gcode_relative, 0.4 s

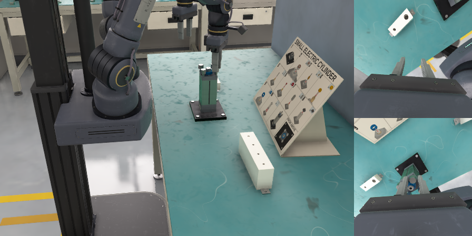R 413 -21 190, -1 0 -100, -48 -88 0, 27. L 340 273 224, 0 0 -100, -71 -71 0, 43. Base. Camera 136 -1270 680, 9 87 -48, 99 -11 -1

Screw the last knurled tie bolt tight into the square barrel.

T1 G91 G1 X-0.2 Y0.0 Z-0.1 A0.0 B-0.4 C42.9 S0.0
